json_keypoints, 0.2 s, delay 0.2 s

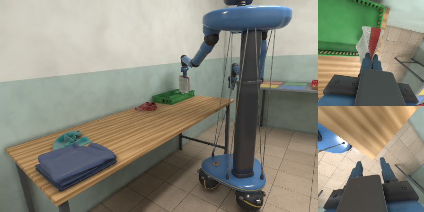R 402 -170 131, 15 4 -99, 99 -1 15, 50. L 753 221 241, 21 -11 -97, 61 -76 22, 10. Base. Camera -1434 937 505, 95 -17 -26, -19 -98 -5
{"right": {"points": [383.7, -175.0, 249.8, 367.1, -170.1, 126.0, 436.3, -170.6, 136.5]}, "left": {"points": [727.3, 234.4, 357.3, 762.0, 210.0, 244.0, 743.9, 232.5, 237.5]}, "base": [0.0, 0.0, 0.000]}

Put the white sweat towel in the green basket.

{"right": {"points": [383.3, -175.1, 249.9, 366.8, -170.2, 126.1, 436.0, -170.8, 136.6]}, "left": {"points": [716.9, 250.6, 315.8, 758.3, 215.3, 208.1, 743.0, 234.4, 199.1]}}
